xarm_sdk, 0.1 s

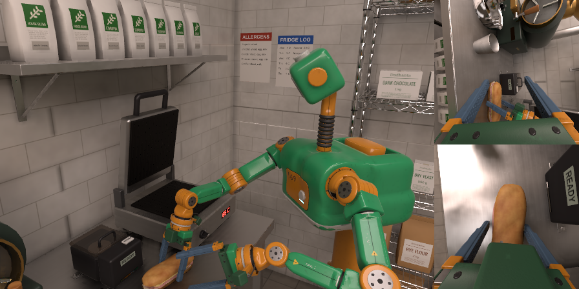R 514 -49 29, 28 19 -94, 55 -83 0, 77. L 488 132 160, 85 -40 -34, 26 -24 93, 80. Camera 583 780 687, -24 -92 -29, -97 25 0
right.set_servo_cartesian([514.1, -48.8, 28.9, -179.8, -19.9, 33.5])
right.set_gripper_position(818)
left.set_servo_cartesian([487.8, 132.2, 160.1, 109.9, -6.0, 62.7])
left.set_gripper_position(850)

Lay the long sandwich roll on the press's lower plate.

right.set_servo_cartesian([515.9, -47.9, 22.3, -179.4, -20.2, 33.4])
right.set_gripper_position(786)
left.set_servo_cartesian([487.8, 131.8, 160.1, 110.0, -6.1, 62.7])
